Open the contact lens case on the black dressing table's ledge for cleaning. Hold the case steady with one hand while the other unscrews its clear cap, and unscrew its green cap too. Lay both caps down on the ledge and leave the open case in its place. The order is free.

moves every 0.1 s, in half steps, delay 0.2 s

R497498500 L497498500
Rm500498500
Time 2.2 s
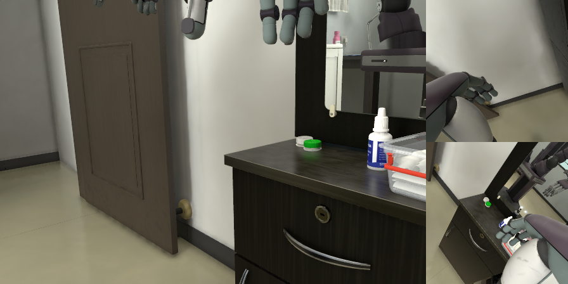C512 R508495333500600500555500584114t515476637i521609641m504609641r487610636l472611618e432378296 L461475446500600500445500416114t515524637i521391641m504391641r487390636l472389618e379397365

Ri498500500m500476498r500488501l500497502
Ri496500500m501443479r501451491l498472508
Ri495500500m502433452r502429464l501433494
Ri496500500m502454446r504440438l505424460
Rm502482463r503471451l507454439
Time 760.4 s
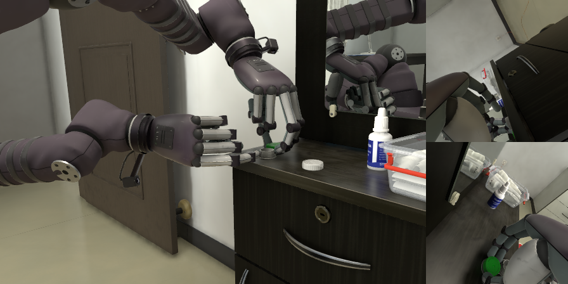C512 R527538414503600499552497414023t515524639i523560640m506562640r491532565l478532559e464475355 L513538405592512536464500593030t515491640i515426640m507465580r491468570l478468562e364547427

Rr500501497l500501497
hold
Rr500501497l500501497
hold
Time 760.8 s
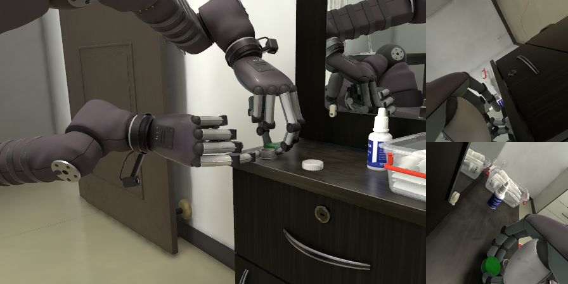C512 R527538414503600499552497414022t515523639i524560640m506561640r491534561l478534555e464475355 L513538405592512536464500593030t515491640i515426640m507465580r491468570l478468562e364547427

hold
Rt503527491i498487495m499486494r500502499l499501500
Rt504538485i497482492m499481491
Rt504538485i496481493l500501500
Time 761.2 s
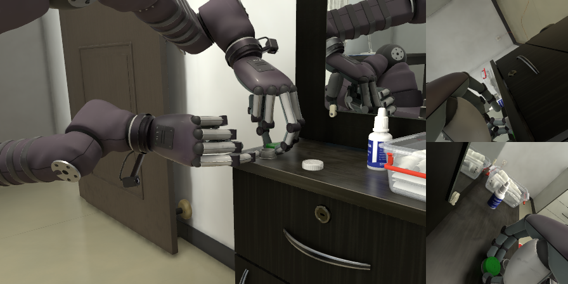C512 R527538414503600499552497414022t515523639i524560640m506561640r491535558l478534553e464475355 L513538405592512536464500593030t515491640i515426640m507465580r491468570l478468562e364547427

Rt504538485i496480492m500479490
Rt504538485l500500499
hold
hold
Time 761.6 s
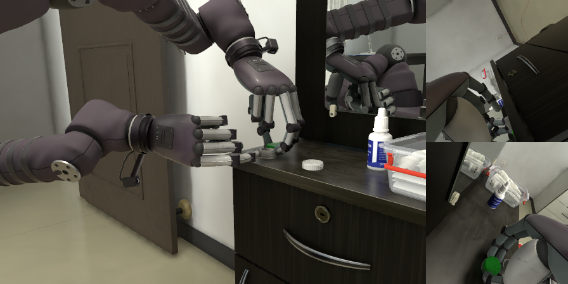C512 R527538414503600499552497414021t515525639i524560640m506561640r491536558l477535553e464475355 L513538405592512536464500593030t515491640i515426640m507465580r491468570l478468562e364547427

hold
R499498499500494500500t503533488i496483494m498483493
R499498499500490500500t503529491i497486495m498485494
R499496499500482500500t503526492i497487495m499486495
R499496499500480500500t502523493i497487495m500487495
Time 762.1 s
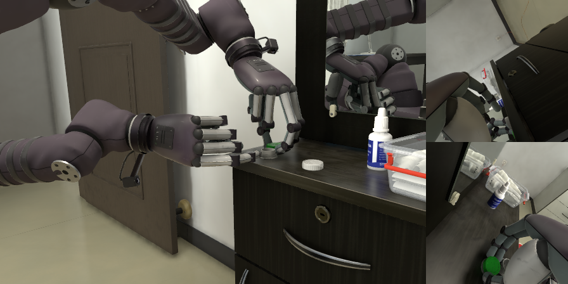C512 R527538414503600499552497415021t515525639i525559640m507561640r491536558l477535552e464475355 L513538405592512536464500593030t515491640i515426640m507465580r491468570l478468562e364547427

R497498500500478500500t502522494i497488496m500488495
R497498500500482500500t502521494i498489496
R497498500t502520494m500489495
Rt501515496i499492497m500492497
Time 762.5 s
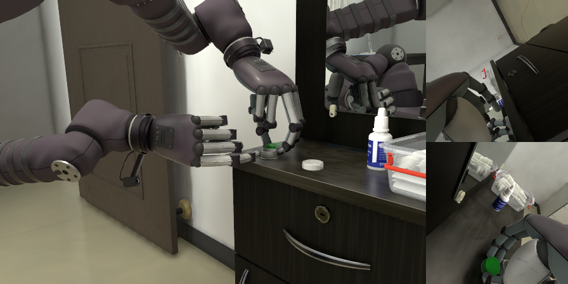C512 R527538414503600499561497420022t515524639i524560641m506561641r491536558l477535552e465472352 L513538405593512536464500593030t515491640i515426640m507465580r491468570l478468562e364547427

Rt500505499i499497499m500497499
Rt500499500i499501500m500501500
Rt500497500i499503500m500503500
Rt500497500i500504500m500504500
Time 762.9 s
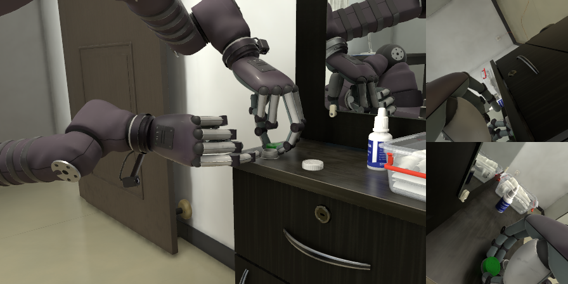C512 R527538414503600499564497424023t515523639i524560641m506561640r491536558l477535552e465471350 L513538405592512536464500593030t515491640i515426640m507465580r491468570l478468562e364547427

hold
Rm500501500r500499502l500499502
Rm500499500r500498506l500498505
Rr500496508l501498505
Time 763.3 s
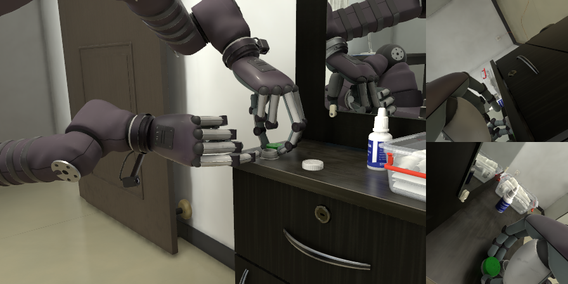C512 R527538414503600499564498423030t515519639i524564641m506565641r491536558l477535552e465471350 L513538405592512536464500593030t515491640i515426640m507465580r491468570l478468562e364547427

Rt500501500r500497508l501499506
Rr500498506l501499505
Rl500499505
Rr500500502
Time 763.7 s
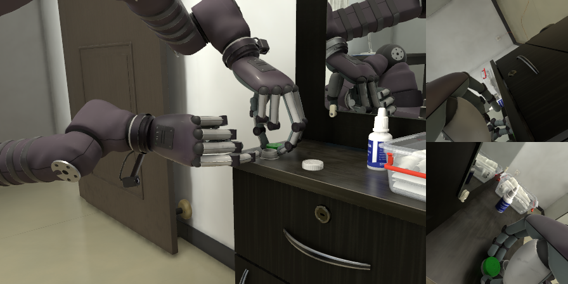C512 R527538414503600499564498423030t515519639i524564641m506564641r491532566l478533558e465471350 L513538405592512536464500593030t515491640i515426640m507465580r491468570l478468562e364547427

hold
hold
R499498499500504500500
R499498499499510499500
R499498499499516499500
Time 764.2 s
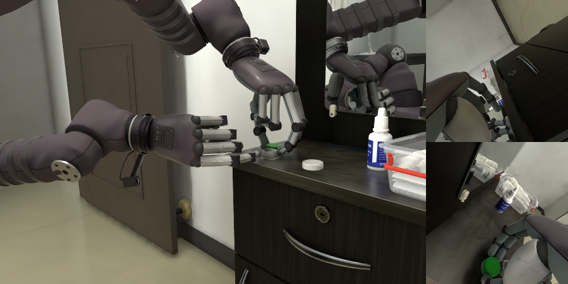C512 R527538414503600499564498423029t515520639i524564641m506564641r491532570l478532563e465471350 L513538405592512536464500593030t515491640i515426640m507465580r491468570l478468562e364547427

R499498501499520499500
R500496500500520500500
R500498500501516499500
R499496499
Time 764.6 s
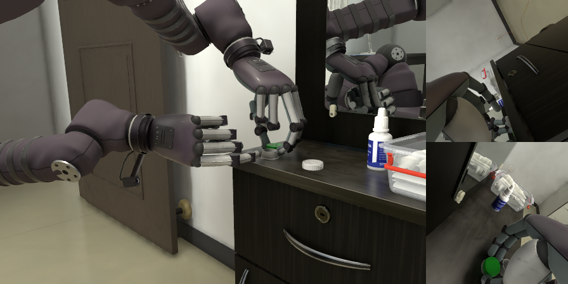C512 R527538414503600499558497418029t515520639i524564641m506564641r491532570l478532563e464473353 L513538405592512536464500593030t515491640i515426640m507465580r491468570l478468562e364547427

hold
hold
hold
Rt500501500i500499500m500499500
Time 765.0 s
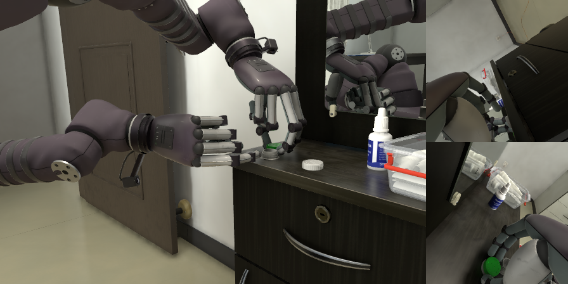C512 R527538414504600499553497415029t515520639i524564641m506564641r491532570l478532563e464474355 L513538405592512536464500593030t515491640i515426640m507465580r491468570l478468562e364547427

Rt500507499i500496499m500496499r500500499l500500499
Rt500502500i500499500m500499500r500500501l500499500
Rt500508499i499496499m500496499r500500499l500500498
Rt501513497i499494498m500493497r500500496l500500497
Rt501517496i499492497m500491496r500500496
Rt500513497i499494498m500492497r500500496l500501497
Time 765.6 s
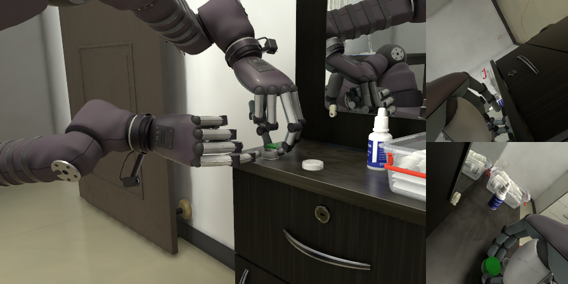C512 R527538414504600499553497415026t515522639i524562640m506563641r491532570l478531562e464474355 L513538405592512536464500593030t515491640i515426640m507465580r491468570l478468562e364547427

Rt500511498r500501496l500501497
Ri499495499l500501497
Rr500501497l500501497
Rr500501497l500501497
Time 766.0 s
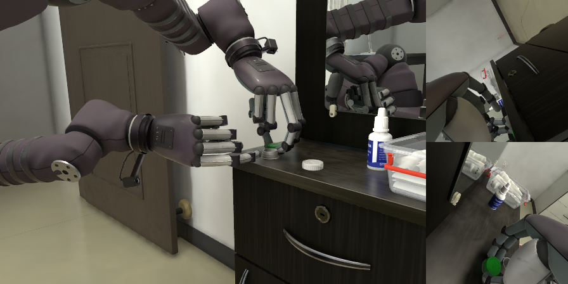C512 R527538414504600499553497415023t516524639i523560640m506562640r491532564l478533558e464474355 L513538405592512536464500593030t515491640i515426640m507465580r491468570l478468562e364547427

hold
Rm500493498r500501497l500501498
hold
Rr500502498l499501498
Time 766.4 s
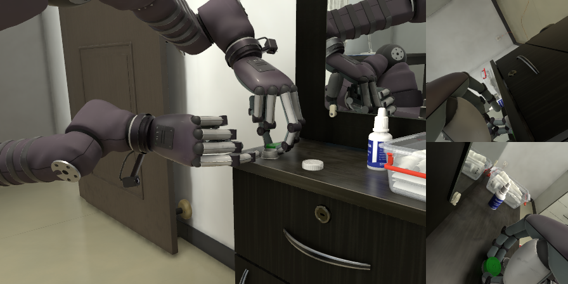C512 R527538414504600499553497415023t515523639i523560640m506562640r491534560l478534554e464474355 L513538405592512536464500593030t515491640i515426640m507465580r491468570l478468562e364547427

hold
Rt500515496i499494498m500492496
Rt501524493i499490496m500487494r500500501l500500501
Rt502527491i498488495m500485493l500500501
Rt502528491i498487496r499500500
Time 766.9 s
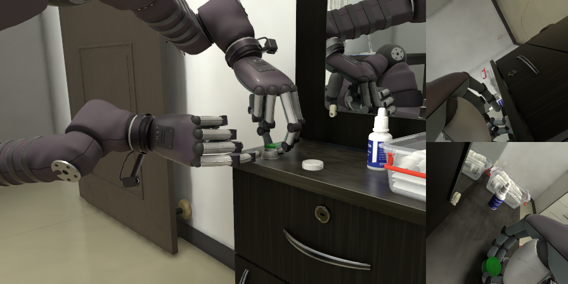C512 R527538414504600499553497415023t515523639i523560640m506562640r491536558l477535552e464474355 L513538405592512536464500593030t515491640i515426640m507465580r491468570l478468562e364547427

Ri498488496m499484493l500501499
hold
hold
hold
